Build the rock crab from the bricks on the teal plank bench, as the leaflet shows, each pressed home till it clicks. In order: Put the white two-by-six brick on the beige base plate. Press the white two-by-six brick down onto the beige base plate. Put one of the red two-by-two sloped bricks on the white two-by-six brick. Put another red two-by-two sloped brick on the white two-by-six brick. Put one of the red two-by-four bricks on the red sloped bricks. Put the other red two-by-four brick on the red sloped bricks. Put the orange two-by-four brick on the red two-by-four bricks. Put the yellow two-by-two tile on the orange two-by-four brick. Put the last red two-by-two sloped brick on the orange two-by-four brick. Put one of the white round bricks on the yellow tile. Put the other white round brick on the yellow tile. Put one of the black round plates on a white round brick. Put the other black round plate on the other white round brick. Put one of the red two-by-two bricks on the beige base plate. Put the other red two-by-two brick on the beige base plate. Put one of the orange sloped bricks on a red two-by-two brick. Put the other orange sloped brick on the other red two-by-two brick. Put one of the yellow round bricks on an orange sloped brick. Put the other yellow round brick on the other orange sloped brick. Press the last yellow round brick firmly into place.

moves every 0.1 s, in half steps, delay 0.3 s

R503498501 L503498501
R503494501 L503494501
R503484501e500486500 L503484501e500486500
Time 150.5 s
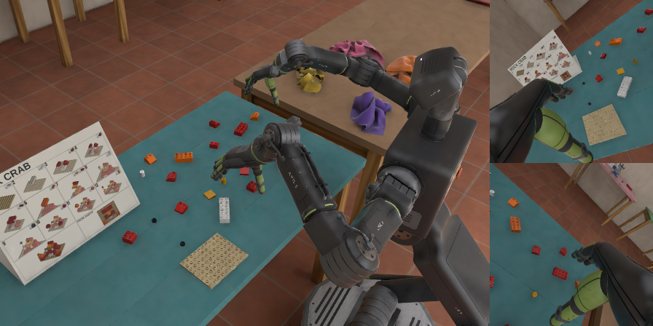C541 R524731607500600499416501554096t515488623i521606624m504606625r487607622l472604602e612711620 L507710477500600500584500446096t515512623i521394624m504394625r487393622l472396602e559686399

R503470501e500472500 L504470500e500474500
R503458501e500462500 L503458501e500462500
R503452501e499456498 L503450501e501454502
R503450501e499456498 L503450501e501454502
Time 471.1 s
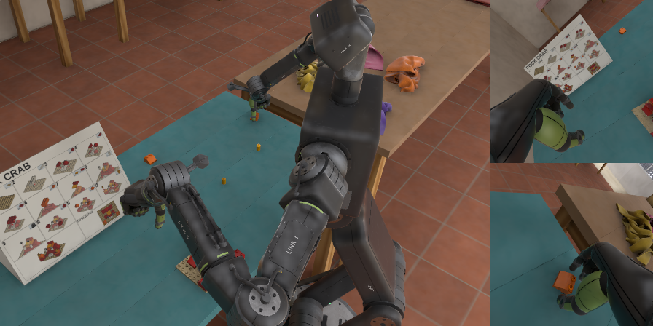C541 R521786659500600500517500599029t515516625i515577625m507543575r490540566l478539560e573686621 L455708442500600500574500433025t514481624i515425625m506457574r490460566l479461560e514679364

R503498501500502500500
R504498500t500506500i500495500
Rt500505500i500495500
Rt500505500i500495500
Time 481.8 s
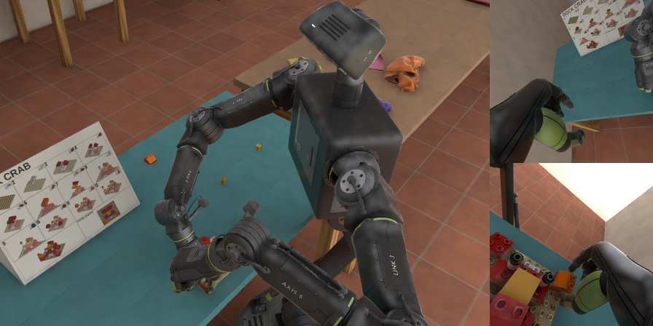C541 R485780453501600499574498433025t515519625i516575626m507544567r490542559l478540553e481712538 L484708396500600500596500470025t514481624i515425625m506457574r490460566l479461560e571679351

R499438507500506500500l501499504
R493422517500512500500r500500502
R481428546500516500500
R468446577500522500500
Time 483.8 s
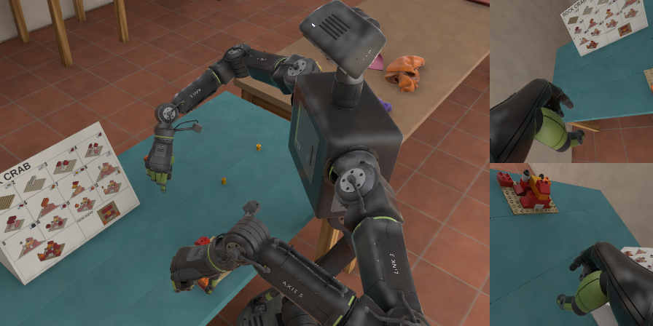C541 R447770539500600499481499402029t515516624i515578626m506543574r490540566l479539559e506694601 L484708397500600500596500470025t514481624i515425625m506457574r490460566l479461560e571679351

R451514611503532501500
R453514605503530501500
R458514596500526500500
R463510585500522500500
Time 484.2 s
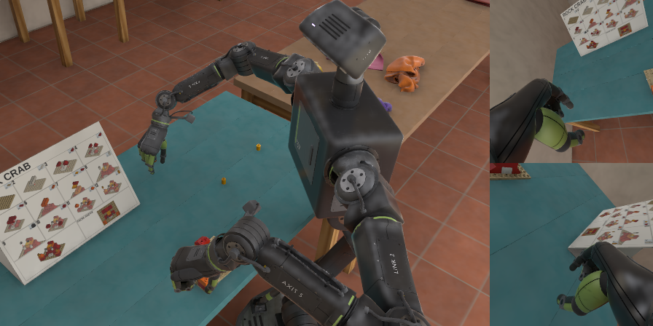C541 R436773563500600499455499411029t515516624i515578626m506543574r490540566l479539559e510693604 L484708397500600500596500470025t514481624i515425625m506457574r490460566l479461560e571679351

R474506563503514501500
R483502540503508501500
R492500520501504502500
hold
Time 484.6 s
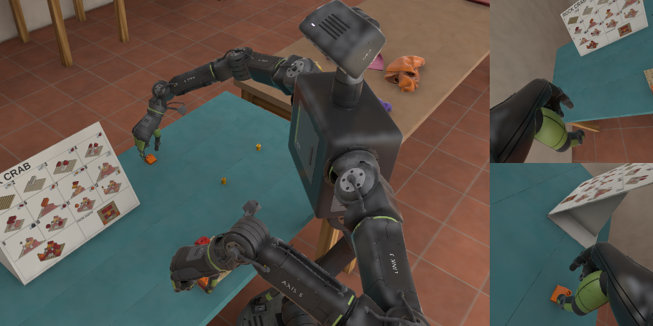C541 R427776583500600499439500420029t515516624i515578626m506543574r490540566l479539559e507696601 L484708397500600500596500470025t514481624i515425625m506457574r490460566l479461560e571679351

hold
hold
hold
hold
hold
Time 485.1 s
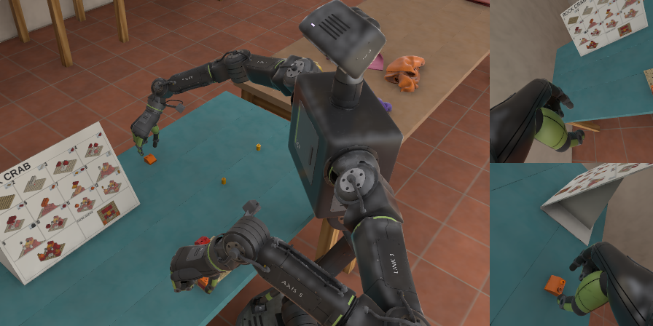C541 R425777587500600500437499422029t515516624i515578626m506543574r490540566l479539559e506698600 L484708397500600500596500470025t514481624i515425625m506457574r490460566l479461560e571679351

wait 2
R504508498
R504518498502500499500
R503528496
R504532498
R504528498
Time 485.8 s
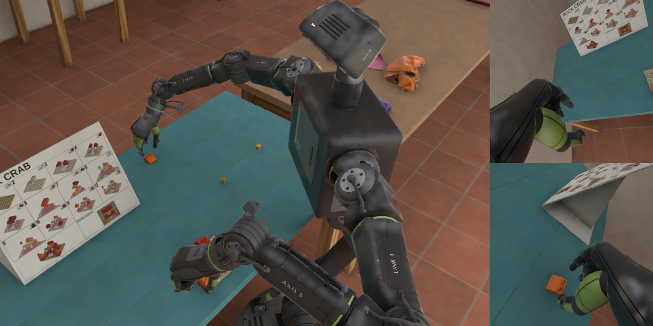C541 R426779587500600500437500422029t515516624i515578626m506543574r490540566l479539559e506698599 L484708397500600500596500470025t514481624i515425625m506457574r490460566l479461560e571679351

R503518501
R502508499500498500500
hold
hold
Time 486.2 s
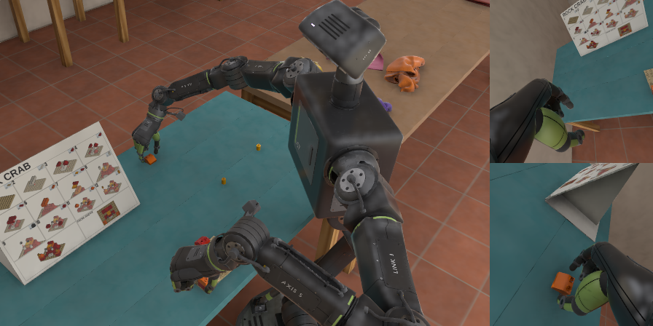C541 R426785587500600500437500422029t515516624i515578626m506543574r490540566l479539559e504702596 L484708397500600500596500470025t514481624i515425625m506457574r490460566l479461560e571679351

hold
R501498502t500505500i500494500
hold
Rt500505500i500494500
Rt500504500i500494500
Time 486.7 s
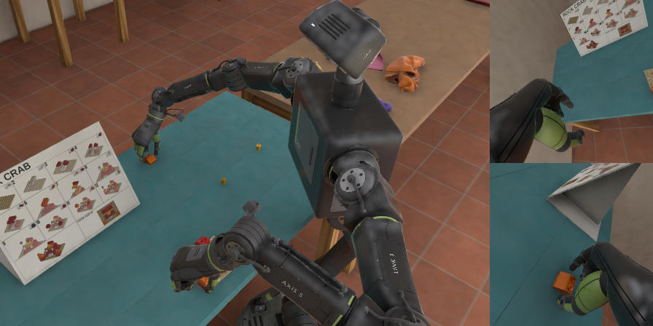C541 R426786587500600500438500421029t515516624i515578626m506543574r490540566l479539559e503703595 L484708397500600500596500470025t514481624i515425625m506457574r490460566l479461560e571679351

Rt500504500i500494500
R503498501t500504500i500494500
Rt500505500i500493500
Rt500502499i500496499
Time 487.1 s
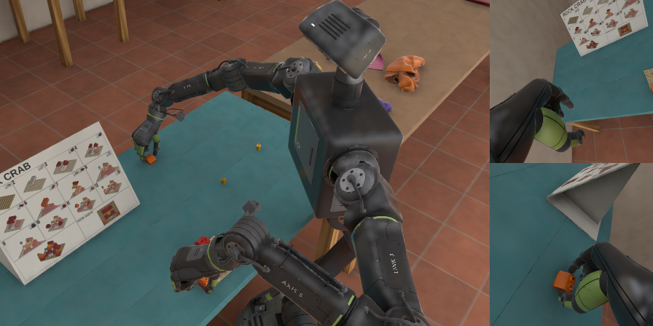C541 R426786587500600500438500421021t515521625i515571626m506543574r490540566l479539559e503703595 L484708397500600500596500470025t514481624i515425625m506457574r490460566l479461560e571679351

Rt500509498i501490497m500500499r500500498l500501499
Rt501515496i502484495m500500497r500500497l501500497
R501496497t501518495i502483494
R503486489500490500500t502519495i503483495m500500497r500500497l501500497
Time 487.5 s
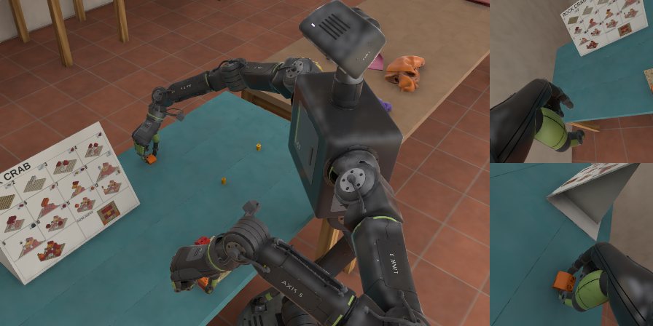C541 R426786587500600500438500421017t515523625i515567626m506543574r490540566l479539559e503703595 L484708397500600500596500470025t514481624i515425625m506457574r490460566l479461560e571679351

R508472480501478502500m500500497r500500497
R510458468500462500500m500500497l500500498
R512448458500450500500m500500497r500500497l500500498
R513440451500438500500
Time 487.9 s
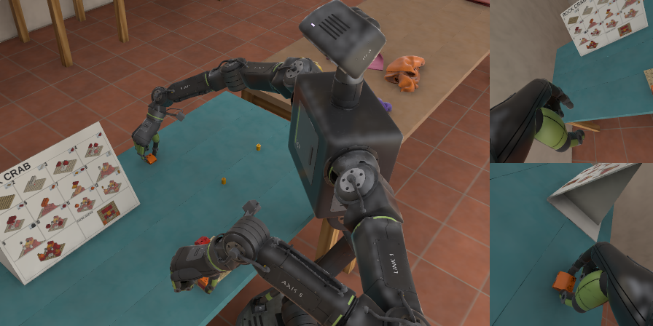C541 R426785586500600500440500420015t515524624i515565625m506544571r490540563l479539557e503702595 L484708397500600500596500470025t514481624i515425625m506457574r490460566l479461560e571679351

R514436448500428500500m500500497r500501497l500501498
R514438448500424500500
R515442451499426498500m500500497r500501498l500501498
R515444454501426497500
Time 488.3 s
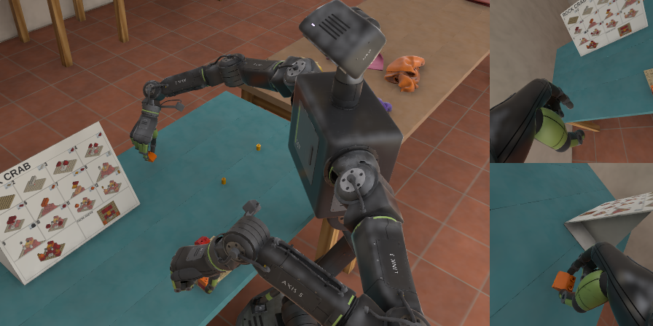C541 R428773576499600501480500402015t515525624i516566626m506544567r490540559l479539554e498697593 L484708397500600500596500470025t514481624i515425625m506457574r490460566l479461560e571679351

R513446455502424499500
R511448456500424500500m500501499r499501499l500501499
R512448458499424498500
R512450458501424497500
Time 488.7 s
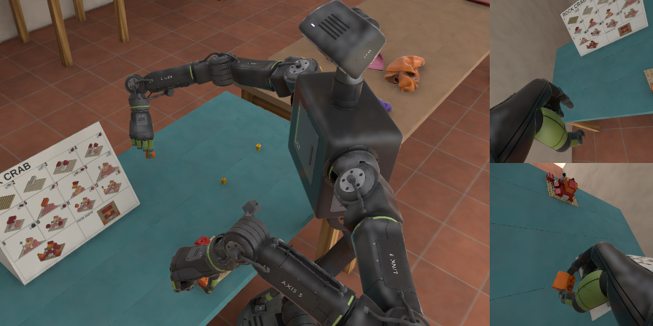C541 R430762567499600500529501404015t515525624i516566626m506544564r491541557l479540552e491694588 L484708397500600500596500470025t514481624i515425625m506457574r490460566l479461560e571679351

R513452460502426499500e465470458
R511454460502428499500
R510454463502428499500
R512454462500428500500e475456468
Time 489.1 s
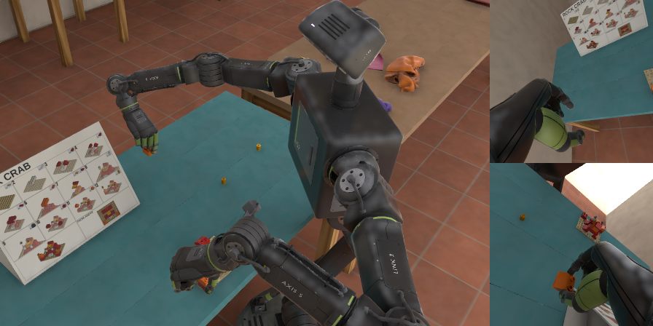C541 R432752558499600500577501436015t515525624i516566626m506545563r490542556l478541551e483690579 L484708397500600500596500470025t514481624i515425625m506457574r490460566l479461560e571678351

R512454462500426500500e479436468
R512454462502426499500e481430467
R512454462502426499500e483428464
R512456462499426498500e490424463
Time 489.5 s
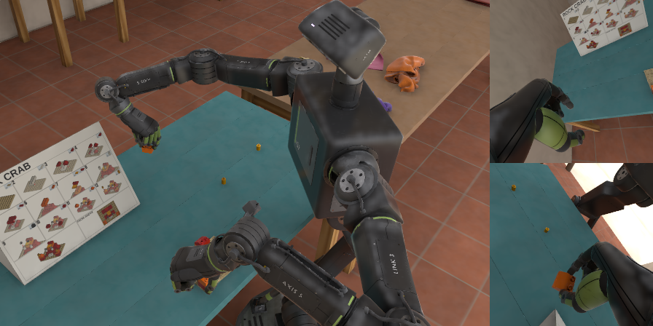C541 R434742549499600500599501486015t515525624i516566626m506545563r490542556l478541551e478682573 L484708397500600500596500470025t514481624i515425625m506457574r490460566l479461560e571678351

R512454462499426498500e494434467
R512458462502426499500e499446471
R513460460500426500500e502446474
R512470453500426500500e501456472
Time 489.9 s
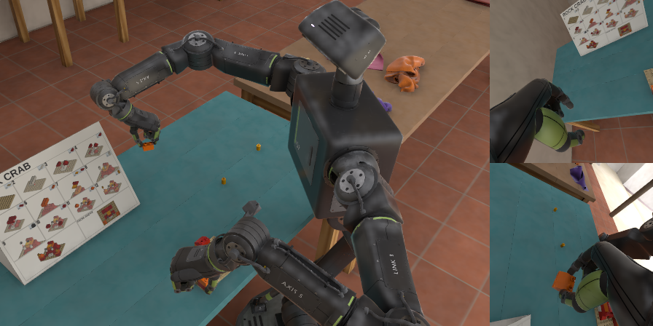C541 R436732541499600499591501542015t515525624i516566626m506545563r490542556l478541551e475665566 L484708396500600500596500470025t514481624i515425625m506457574r490460566l479461560e571678351

R513484451500426500500
R512510458500426500500
R510536468500426500500
R508554480500426500500
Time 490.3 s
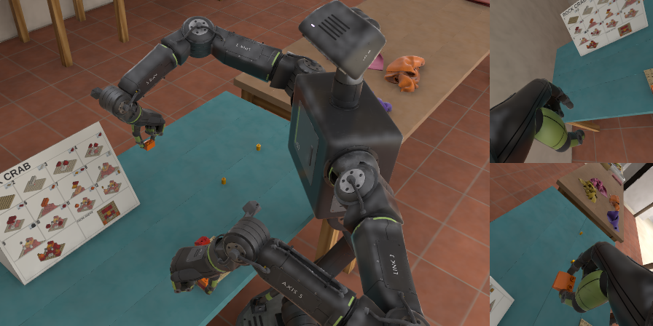C541 R439724530499600500548501588015t515525624i516566626m506545563r490542556l478541551e476652560 L485708396500600500596500470025t514481624i515425625m506457574r490460566l479461560e571678351

R504562491500426500500
R503564496500426500500
R502566499499426503500
R501570502499426503500e503536532
